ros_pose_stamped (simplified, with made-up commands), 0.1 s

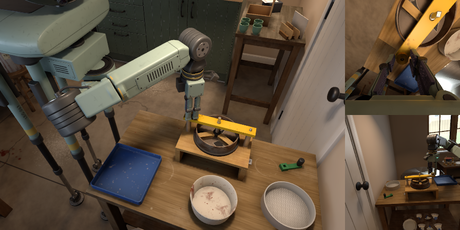R 592 -26 991, -1 0 -100, 56 -83 0, 37. Base. Camera 730 -580 1541, -24 66 -71, 94 33 -1
pose: {position: {x: 0.5920, y: -0.0261, z: 0.9911}, orientation: {x: 0.956, y: 0.294, z: -0.004, w: 0.001}}
gripper: {position: 0.0368}
base: {forward: 0.0000, left: 0.0000, turn_left: 0.000}

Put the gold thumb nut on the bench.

pose: {position: {x: 0.5922, y: -0.0258, z: 0.9911}, orientation: {x: 0.998, y: 0.066, z: -0.004, w: 0.000}}
base: {forward: -0.0002, left: 0.0001, turn_left: 0.000}
